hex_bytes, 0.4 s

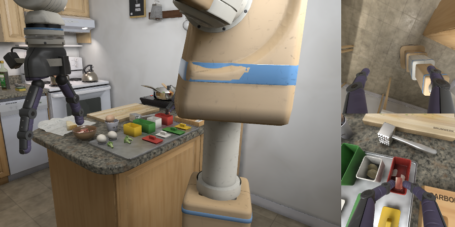R -10 385 1432, -47 84 26, 47 0 88, 15, tips 0 -14 146, 0 17 147. L -208 154 438, 0 100 0, 23 0 97, 126, tips 0 75 146, 0 -74 147. Base. Camera 1376, 0 27 96, 100 -1 0

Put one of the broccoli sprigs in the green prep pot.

8925447C87D280B840AF580075C80280086B803800801800800800800000800800800800800800800800800
